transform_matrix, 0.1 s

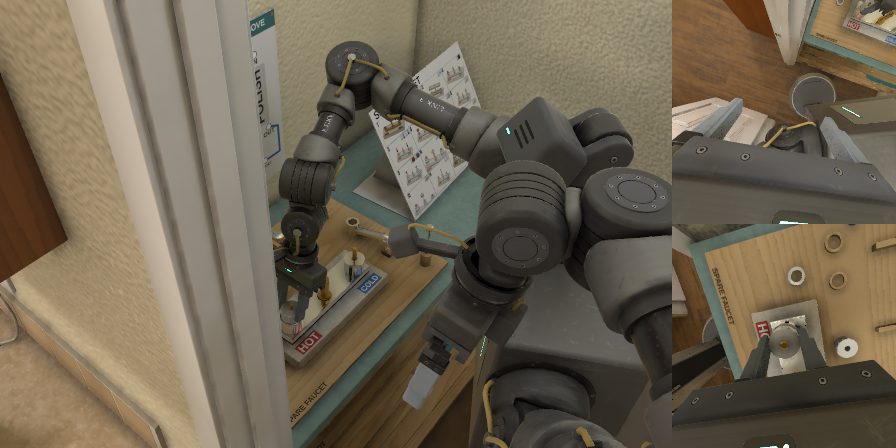R 484 -119 116, 12 23 -97, 90 -45 0, 39. L 196 244 553, 21 2 -98, -36 -93 -10, 110. Base. Camera 217 658 1129, 16 -70 -69, -98 -21 0
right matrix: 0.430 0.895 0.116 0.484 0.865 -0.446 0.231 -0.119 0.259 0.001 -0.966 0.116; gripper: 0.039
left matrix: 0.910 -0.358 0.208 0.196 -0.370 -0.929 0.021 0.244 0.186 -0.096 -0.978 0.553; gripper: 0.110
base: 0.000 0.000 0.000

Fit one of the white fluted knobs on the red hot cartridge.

right matrix: 0.431 0.895 0.115 0.484 0.865 -0.446 0.230 -0.120 0.257 0.000 -0.966 0.114; gripper: 0.031
left matrix: 0.910 -0.358 0.209 0.196 -0.370 -0.929 0.021 0.244 0.186 -0.096 -0.978 0.553
